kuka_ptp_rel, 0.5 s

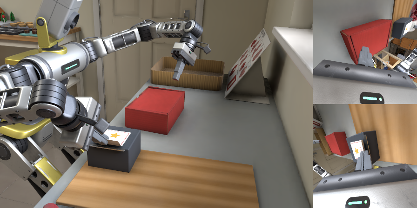R joints 104 81 -88 91 -50 86 -165, 426 -350 114, 16 64 -75, 6 -77 -64, 0. L joints 111 40 -100 74 139 -85 11, 492 134 138, -15 -58 -80, -36 -72 59, 0. Torso joints 221. Base. Camera 732 -890 480, -27 87 -40, 95 31 2

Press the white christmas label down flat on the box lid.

R: PTP_REL {A1 3.11, A2 -2.36, A3 3.19, A4 -6.20, A5 0.20, A6 7.24, A7 1.10}
R: GRIP(0.0)
